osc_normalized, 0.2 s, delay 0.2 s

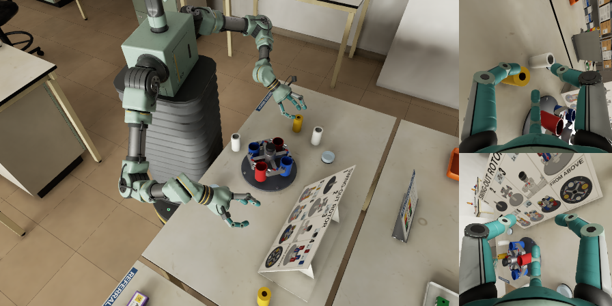R 505 -469 230, 78 25 -57, -54 -18 -82, 72, tips 0 -44 147, 38 22 146, -38 23 146. L 570 148 132, 78 -16 -60, 59 -12 80, 58, tips 0 37 146, 32 -18 147, -32 -18 146. Base. Camera 644 -963 1159, -23 59 -78, 95 31 -4

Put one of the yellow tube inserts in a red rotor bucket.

[0.000, 0.000, 0.000, 0.000, 0.000, 0.000, -0.02, 0.000, 0.000, 0.000, 0.000, 0.000, 0.000, 0.000, 0.000, 0.000, 0.038, -0.009, -0.080, 0.000, 0.000, 0.000, 0.19, 0.000, 0.000, 0.000, 0.000, 0.000, 0.000, 0.000, 0.000, 0.000, 0.000, 0.000, 0.000]
